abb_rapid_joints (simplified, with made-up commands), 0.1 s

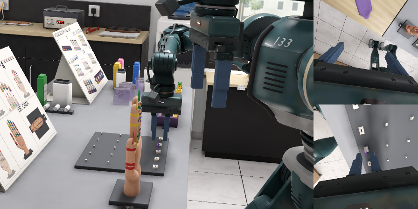R joints 81 58 -93 131 80 -86 -1, 330 -199 62, -1 0 -100, 97 -26 -1, 21. L joints -15 125 33 104 126 -95 30, 379 340 332, 0 0 -100, 0 -100 0, 110. Torso joints 353. Base. Camera 619 1072 512, -20 -94 -27, -98 19 7
T_ROB_R: MoveAbsJ [80.8,57.7,-92.6,131.0,80.0,-85.7,-1.2], v10, fine, tool0;
T_ROB_R: g_MoveTo 21.1;
T_ROB_L: MoveAbsJ [-14.8,124.9,33.2,104.1,126.3,-94.5,30.4], v10, fine, tool0;
T_ROB_L: g_MoveTo 110.0;
Set_torso [353.0];
Set_base [0.0,0.0,0.0];

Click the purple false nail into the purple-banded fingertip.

T_ROB_R: MoveAbsJ [79.6,57.6,-93.2,130.5,78.5,-84.8,-1.6], v50, fine, tool0;
T_ROB_R: g_MoveTo 17.1;
Set_base [-0.2,0.1,0.0];
